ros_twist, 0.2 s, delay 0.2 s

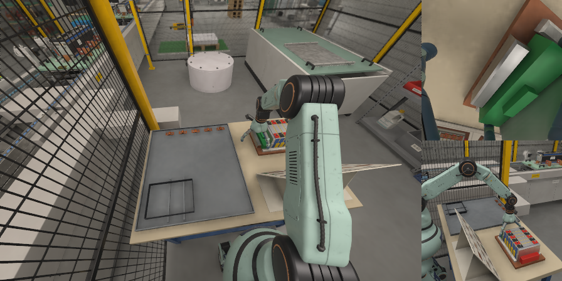R 564 -152 44, -1 -6 -100, 1 -100 6, 142, tips 0 -84 143, 85 43 137, -84 42 138. Base. Camera 45 199 705, 63 -9 -77, -14 -99 0

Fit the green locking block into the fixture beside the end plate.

twist: {linear: {x: -0.001, y: 0.009, z: -0.003}, angular: {x: 0.00, y: 0.00, z: 0.00}}
gripper: {position: 0.142}
thumb: {thumb_x: 0.000, thumb_y: -0.072, thumb_z: -0.044}
index: {index_x: 0.073, index_y: 0.056, index_z: -0.042}
middle: {middle_x: -0.081, middle_y: 0.046, middle_z: -0.045}
cmd_vel: {linear: {x: 0.000, y: 0.000}, angular: {z: 0.00}}
